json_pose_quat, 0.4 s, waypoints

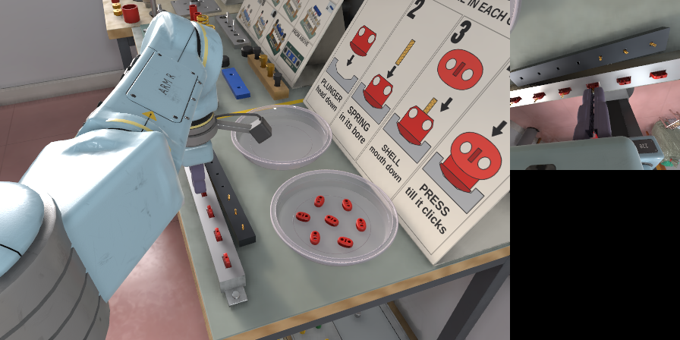R 547 76 47, 0 0 -100, 1 -100 0, 3. Base. Camera 499 -358 445, 22 72 -66, 95 -31 -2
{"arm": {"position": [0.547, 0.076, 0.047], "rotation": [0.000, -1.000, -0.003, 0.000], "gripper": 0.003}, "base": [0.000, 0.000, 0.000]}

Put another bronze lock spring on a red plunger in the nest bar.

{"arm": {"position": [0.548, 0.075, 0.047], "rotation": [0.001, -1.000, -0.003, 0.000], "gripper": 0.016}}
